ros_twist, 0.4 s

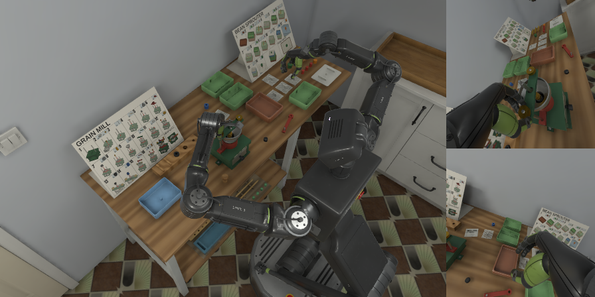R 440 -317 317, 4 26 -97, 98 -18 -1, 33, tips 15 23 125, 24 71 125, 6 71 125, -10 41 66, -21 39 60. L 504 59 204, 1 0 -100, -57 82 -1, 20, tips 22 -28 124, 24 -66 126, 5 -59 124, -10 -43 56, -22 -42 51. Base. Camera -87 681 1287, 40 -43 -81, -75 -66 -1

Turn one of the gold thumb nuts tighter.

right_twist: {linear: {x: -0.001, y: -0.002, z: 0.000}, angular: {x: 0.00, y: 0.00, z: 0.00}}
right_gripper: {position: 0.033}
right_thumb: {thumb_x: 0.000, thumb_y: 0.000, thumb_z: 0.000}
right_index: {index_x: 0.000, index_y: 0.000, index_z: 0.000}
right_middle: {middle_x: 0.000, middle_y: 0.000, middle_z: 0.000}
right_ring: {ring_x: 0.000, ring_y: 0.000, ring_z: 0.000}
right_little: {little_x: 0.000, little_y: 0.000, little_z: 0.000}
left_twist: {linear: {x: -0.002, y: -0.002, z: 0.001}, angular: {x: 0.00, y: 0.00, z: 0.00}}
left_gripper: {position: 0.036}
left_thumb: {thumb_x: -0.011, thumb_y: 0.013, thumb_z: 0.000}
left_index: {index_x: 0.000, index_y: -0.018, index_z: -0.002}
left_middle: {middle_x: 0.001, middle_y: -0.036, middle_z: 0.001}
left_ring: {ring_x: -0.001, ring_y: 0.002, ring_z: 0.007}
left_little: {little_x: 0.001, little_y: 0.005, little_z: 0.008}
cmd_vel: {linear: {x: 0.000, y: 0.000}, angular: {z: 0.000}}
